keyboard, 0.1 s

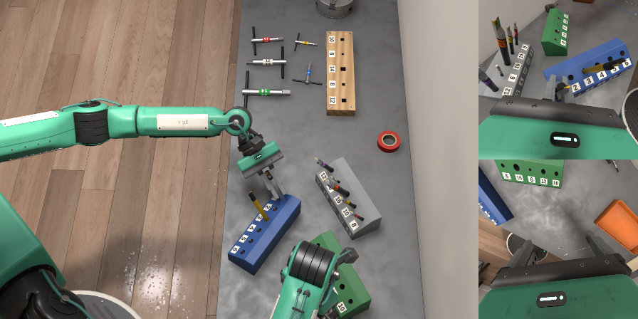R 84 1335 488, 0 100 0, 66 0 -75, 110. L 39 1490 846, 48 55 -68, -88 27 -40, 11. Camera 1573, -4 84 54, 100 4 0

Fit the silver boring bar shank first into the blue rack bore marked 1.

L> x11
